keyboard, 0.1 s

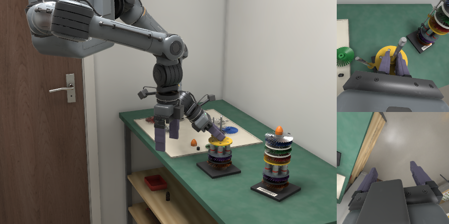R 0 584 1405, 0 100 0, -38 0 -92, 94. L 207 743 1839, 74 68 2, 3 0 -100, 19. Base. Camera 893, 0 33 94, 100 0 0

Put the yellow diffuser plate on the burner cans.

L> f1 x19
